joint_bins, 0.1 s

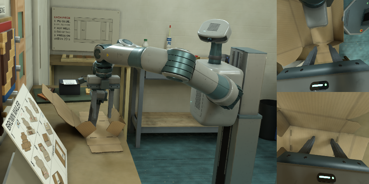R joints 107 0 -105 76 103 -77 67, 650 111 16, 14 2 -99, 12 -99 0, 70. L joints 121 41 -112 97 113 -86 -32, 612 254 105, 1 -1 -100, -99 -12 -1, 52. Torso joints 558. Base. Camera 674 1582 551, -15 -96 -25, -99 14 6

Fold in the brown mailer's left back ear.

128 128 128 128 128 128 128 140 128 127 128 128 128 128 128 183 128 128 128 128
